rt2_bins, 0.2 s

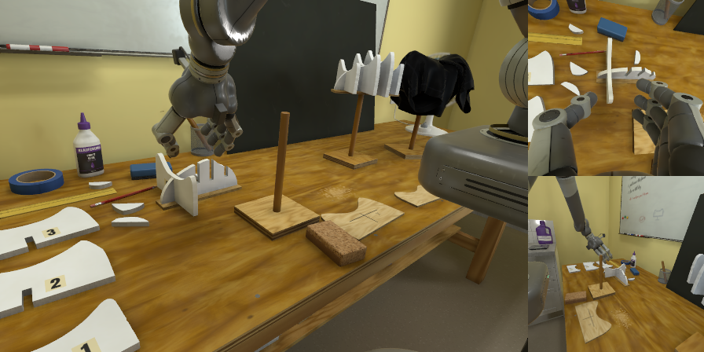R 510 368 176, 55 -13 -82, -3 -99 13, 63, tips 0 -44 176, 30 42 178, 0 42 178, -30 42 178. Camera -52 648 359, 71 -59 -37, -62 -78 6

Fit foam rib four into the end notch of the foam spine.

1 128 128 128 128 128 128 148 128 128 128 128 128 128 128 128 128 128 128 128
